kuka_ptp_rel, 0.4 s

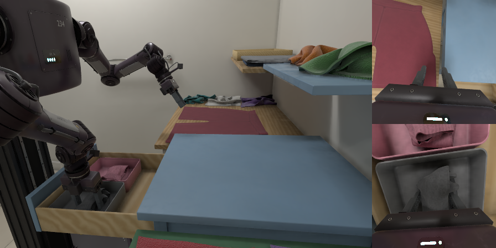R joints 62 34 -126 117 -40 -41 71, 197 -90 23, 0 12 -99, 100 -4 0, 70. L joints -8 50 15 124 -79 -36 104, 458 316 259, 54 -11 -83, 0 -99 14, 40. Torso joints 722. Base. Camera 620 -658 510, -14 93 -33, 99 14 -4

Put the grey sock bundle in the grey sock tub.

R: PTP_REL {A1 0.33, A2 0.28, A3 0.33, A4 0.53, A5 -0.69, A6 0.08, A7 0.40}
